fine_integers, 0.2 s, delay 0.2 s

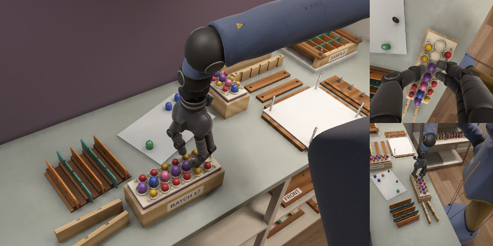R 589 78 144, 0 0 -100, -76 -65 0, 22, tips 0 -23 176, 15 21 178, -15 21 178. Camera -24 235 866, 70 -16 -69, -18 -98 4
58895,7785,14381,-28535,13128,32,2172,0,-2293,17642,1517,2111,17753,-1517,2146,17774

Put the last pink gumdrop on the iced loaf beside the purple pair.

67873,5995,16873,-28541,13149,30,2157,0,-2287,17647,1517,2068,17746,-1517,2157,17768
